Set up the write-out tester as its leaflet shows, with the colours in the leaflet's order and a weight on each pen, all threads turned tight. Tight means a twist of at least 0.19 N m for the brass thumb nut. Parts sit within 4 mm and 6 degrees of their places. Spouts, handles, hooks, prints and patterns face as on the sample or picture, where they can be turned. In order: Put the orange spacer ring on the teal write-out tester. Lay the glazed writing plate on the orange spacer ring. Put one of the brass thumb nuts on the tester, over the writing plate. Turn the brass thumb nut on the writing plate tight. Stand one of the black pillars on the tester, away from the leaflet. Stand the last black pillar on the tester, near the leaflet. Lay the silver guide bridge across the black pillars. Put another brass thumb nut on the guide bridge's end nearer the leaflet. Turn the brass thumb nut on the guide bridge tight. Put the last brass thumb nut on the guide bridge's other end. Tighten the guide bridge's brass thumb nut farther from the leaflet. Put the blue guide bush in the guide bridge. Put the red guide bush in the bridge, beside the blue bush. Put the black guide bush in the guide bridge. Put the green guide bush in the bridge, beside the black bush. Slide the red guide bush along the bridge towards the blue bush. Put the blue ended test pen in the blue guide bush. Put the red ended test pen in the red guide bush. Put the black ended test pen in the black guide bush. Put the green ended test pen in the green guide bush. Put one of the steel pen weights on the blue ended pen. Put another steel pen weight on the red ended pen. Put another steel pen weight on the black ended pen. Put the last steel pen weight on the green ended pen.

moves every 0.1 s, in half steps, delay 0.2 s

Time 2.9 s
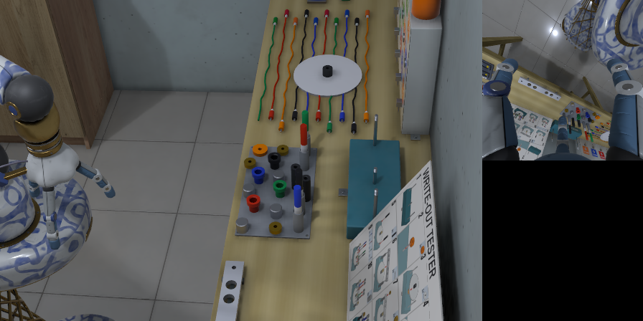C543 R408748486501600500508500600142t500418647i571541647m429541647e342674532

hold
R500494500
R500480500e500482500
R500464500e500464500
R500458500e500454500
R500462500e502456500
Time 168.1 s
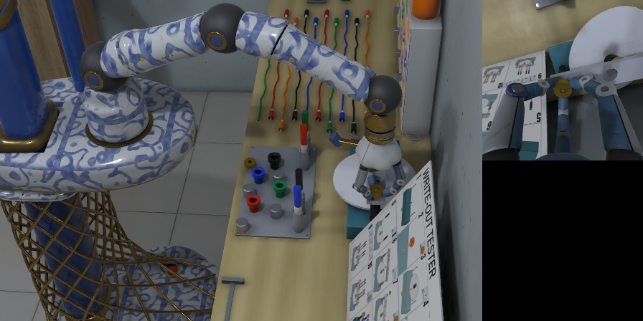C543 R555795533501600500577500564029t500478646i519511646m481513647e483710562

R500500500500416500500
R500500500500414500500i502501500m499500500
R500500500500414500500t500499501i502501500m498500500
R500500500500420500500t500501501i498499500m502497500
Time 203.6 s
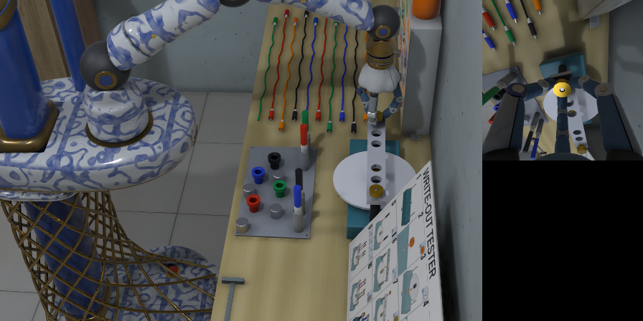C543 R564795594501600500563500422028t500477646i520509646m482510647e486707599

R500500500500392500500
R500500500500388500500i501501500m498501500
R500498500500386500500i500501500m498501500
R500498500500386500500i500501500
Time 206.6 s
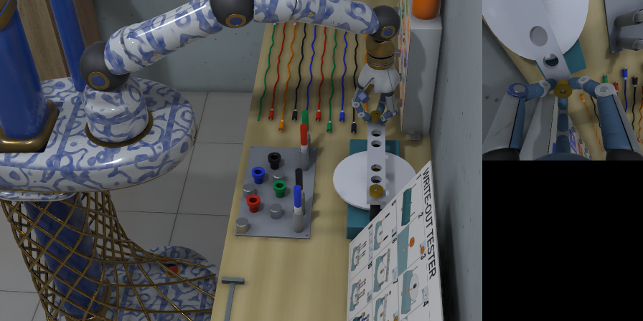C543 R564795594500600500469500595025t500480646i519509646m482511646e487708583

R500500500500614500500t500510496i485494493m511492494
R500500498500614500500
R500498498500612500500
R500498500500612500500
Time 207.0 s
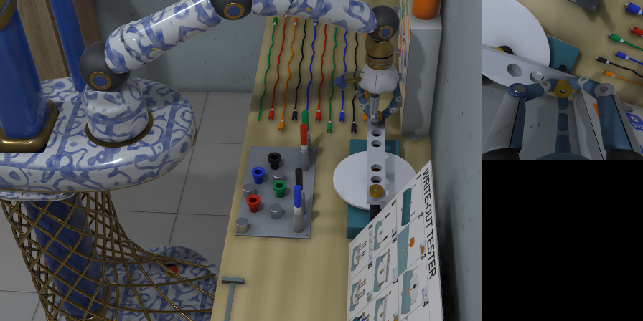C543 R564795594501600500549500587024t500481646i519509646m483510646e486706588

R502500500500614500500
R502498498500614500500
R502498498500612500500
R502500498500612500500
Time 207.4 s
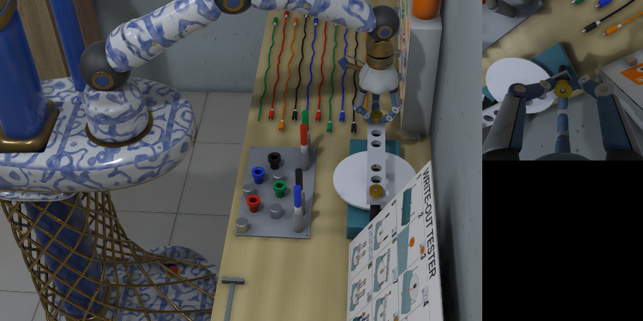C543 R563795594501600500598499522024t500480646i518509646m483510646e486706593

R500498498500614498500
R500498498498614498500
R502498498500588500500t500505498i492498497m505496498
R502496498500540500500t500499500i500499500m501500500
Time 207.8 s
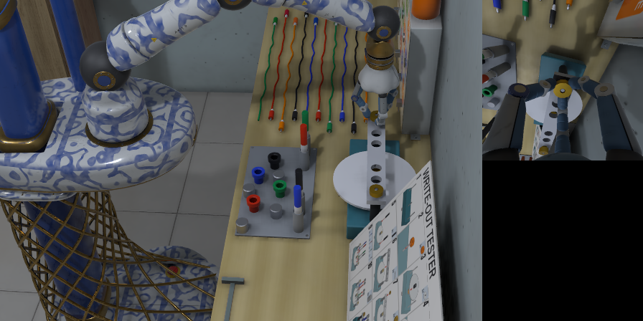C543 R563795594501600500581499442024t500480646i518509646m483510646e486706598

Ri501500500m500501500
R500496498500496500500t500499500i501501500m499501500
R500498498500470500500t500499499i502502499m498501499
R500500498500428500500t500498499m498502499
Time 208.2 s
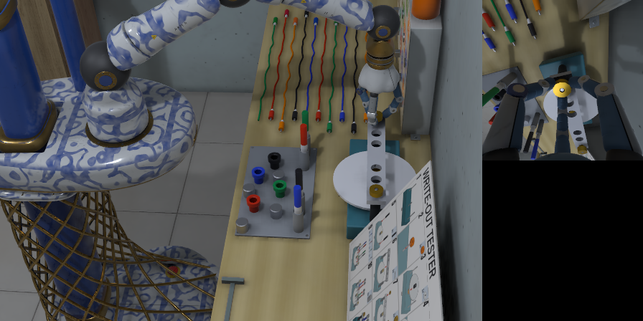C543 R564795594501600500562500421028t500477647i520509646m482510646e486707598

R498500500500398500500t500498499i503502500m498502500
R500500500500388500500m498501500
R500500502500388500500t500499500
R500500500500388500500i500502501m498501501
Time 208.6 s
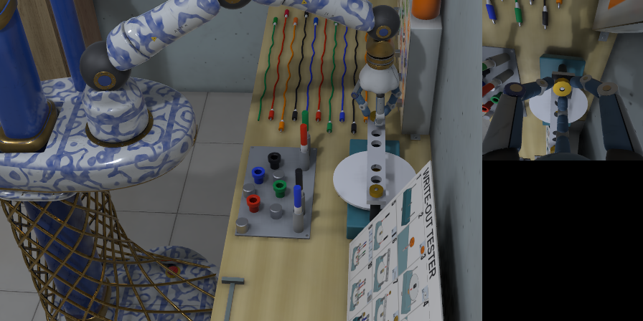C543 R564795594501600500594499466033t500475646i522511646m480512646e486706594

R498498500500388500500t500499501
R500498500500388500500
R500500500500388500500
R500500500500388500500
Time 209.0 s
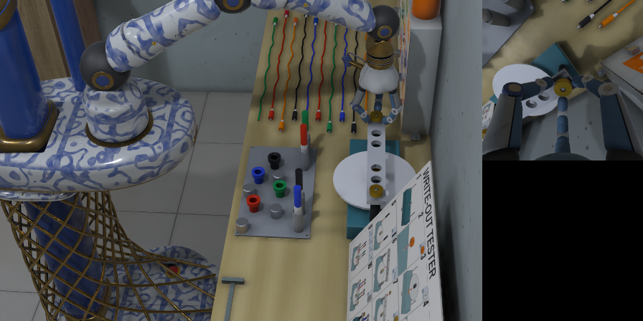C543 R564794594501600500588499547036t500474646i523513647m478513647e486706590

R500500500500388500500
R500500500500388500500
R500500500500386500500e501504487
R498500500498386500500
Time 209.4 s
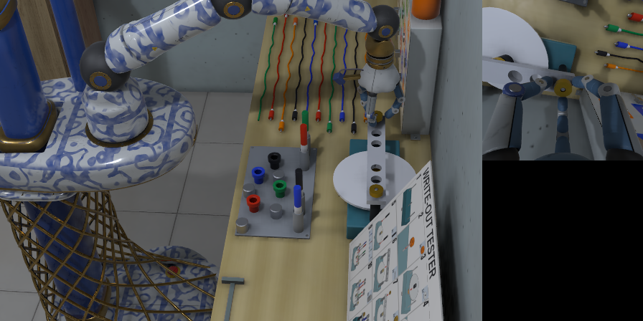C543 R564794594501600500525500597036t500474647i523513647m478513647e486707585

R498500500498388500500
R500500500500388500500
R502500500500414500500t500506500i495497500m504497500
R500502500500458500500
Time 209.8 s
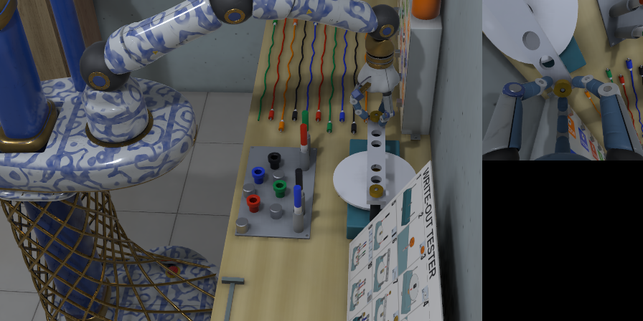C543 R563795594501600499445501583036t500474647i523513647m478513647e487708581

Rt500506500i495497500m505497500
R498502500500502500500t500506500i499500500m501500500
Rt500503499i496498499m504498499
Rt500506497i491495496m509495496
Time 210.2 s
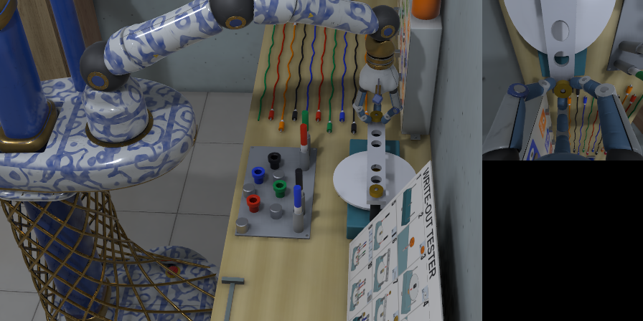C543 R564795594501600500423501564027t500479647i519511647m480511647e487708580

Rt500510495i486492493m514492493
R500500500t500511494i485492492m515492492
Rt500511495i486493493
R500500500500526500500
R500498500500570500500
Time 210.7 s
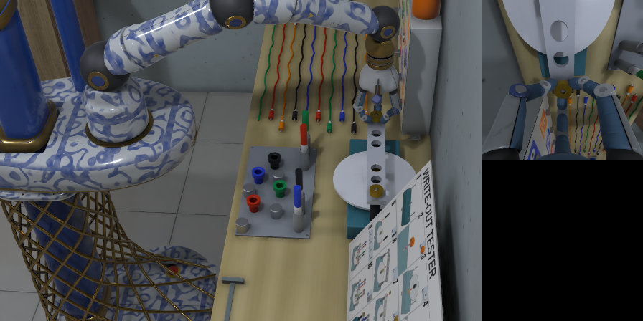C543 R564795594501600500424501565024t500481646i518510646m481510646e487708580

R500498500500602500500i485494493
R500498500500612500500
R500498500500612500500
R500498500500612500500
